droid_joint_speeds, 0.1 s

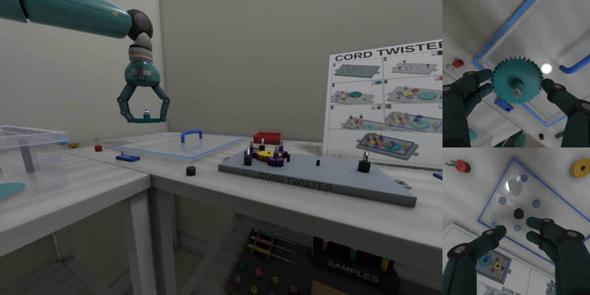R joints 113 89 -71 107 100 -91 -83, 509 -314 64, 1 -1 -100, -61 79 -1, 28, tips 0 -23 146, 12 22 147, -12 22 147. L joints 99 104 -58 96 -76 95 -26, 485 462 95, 0 0 -100, 70 -71 0, 69, tips 0 45 145, 12 -41 146, -12 -41 146. Torso joints 308. Base. Head 28 12. Camera 169 44 103, 86 46 -21, 47 -88 0

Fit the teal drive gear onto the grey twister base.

[-0.15, 0.09, 0.00, 0.02, -0.09, 0.14, -0.58, 0.78, 0.000, 0.000, 0.000, 0.000, 0.000, 0.000, 0.000, 0.000, 0.000, 0.09, -0.32, 0.18, 0.53, -0.06, 0.04, 0.99, 0.57, 0.000, 0.000, 0.000, 0.000, 0.000, 0.000, 0.000, 0.000, 0.000, -0.001, 0.000, 0.000, 0.00, 0.00, 0.00]
